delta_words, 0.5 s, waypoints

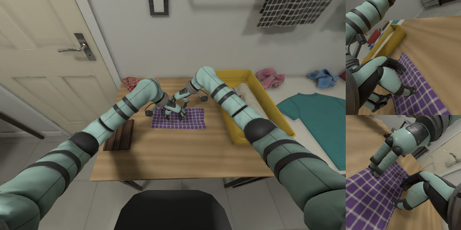R 34 501 424, 0 100 0, -100 0 3, 37, tips 13 15 104, 18 64 105, 3 64 105. L 7 496 343, 0 100 0, -100 0 -1, 48, tips 12 -9 104, 18 -70 105, 3 -70 105. Base. Head 0 46. Camera 549, 0 81 59, 100 0 0

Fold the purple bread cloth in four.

R left 8 down 27 away 2 tipaway 0 open 12t500494500i500506500m500506500 L right 18 down 28 near 4 cw 2 open 1t500500500i500500500m500500500 B500500500
